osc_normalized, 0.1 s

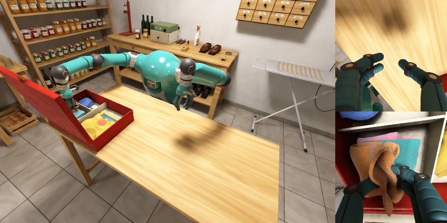R 711 -230 93, 7 -9 -99, 5 100 -8, 4, tips 0 -17 145, 12 5 146, -12 3 146. L 438 394 194, -1 0 -100, 86 -50 -1, 28, tips 0 23 145, 12 -22 147, -12 -22 147. Base. Camera 1081 647 714, -69 -36 -63, -50 86 5

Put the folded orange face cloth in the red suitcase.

[0.000, 0.002, 0.001, 0.029, 0.000, 0.005, 0.99, 0.000, 0.000, 0.000, 0.000, 0.000, 0.000, 0.000, 0.000, 0.000, 0.000, 0.000, 0.000, 0.000, 0.000, 0.000, 0.56, 0.000, 0.000, 0.000, 0.000, 0.000, 0.000, 0.000, 0.000, 0.000, 0.000, 0.000, 0.000]
